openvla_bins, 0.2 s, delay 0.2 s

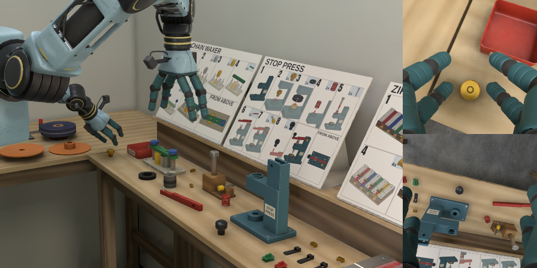R -53 -56 1331, -1 96 27, -72 -19 67, 112, tips 19 -66 131, 19 66 131, -19 66 131, -19 -66 131. L -307 9 2047, 42 57 71, 78 17 -60, 37, tips 19 27 131, 19 -27 131, -19 -27 131, -19 27 131. Base. Camera 1432, 1 -96 -27

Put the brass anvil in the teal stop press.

128 128 128 128 128 128 255 128 128 128 128 128 128 128 128 128 128 128 128 128 138 130 128 128 128 76 128 129 129 128 127 129 128 127 129 128 129 129 128 128 128
